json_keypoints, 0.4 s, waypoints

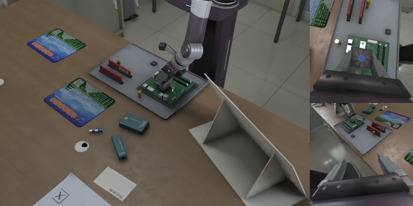R 275 -221 157, 40 70 -59, 88 -48 2, 94. L 462 216 85, 6 -55 -83, -100 -9 -1, 55. Base. Camera 1269 980 1002, -51 -51 -69, -71 70 0
{"right": {"points": [227.0, -304.9, 227.7, 224.8, -193.2, 155.8, 324.8, -248.0, 158.2]}, "left": {"points": [454.9, 282.6, 184.3, 424.5, 212.7, 84.2, 499.5, 219.8, 84.8]}, "base": [0.0, 0.0, 0.000]}

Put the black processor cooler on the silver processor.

{"right": {"points": [226.1, -305.7, 227.3, 224.0, -194.0, 155.5, 324.0, -248.7, 157.9]}, "left": {"points": [455.1, 284.0, 181.6, 432.7, 215.6, 81.1, 492.1, 221.4, 81.6]}, "base": [0.8, 0.6, -0.001]}
